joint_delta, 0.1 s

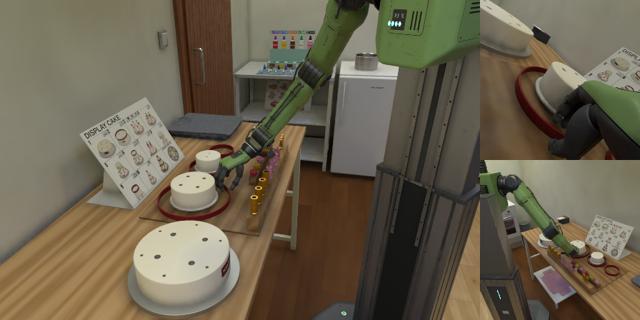R joints -26 37 53 23 43, 257 -503 28, 28 -5 -96, 94 -18 28, 25, tips 15 27 124, 23 67 126, 6 67 125, -10 40 66. Torso joints 930. Base. Camera 856 431 676, -52 -73 -44, -81 59 -3

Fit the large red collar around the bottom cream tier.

R503498494502497501t500499500i500500499m500500500r500500499 B500500500
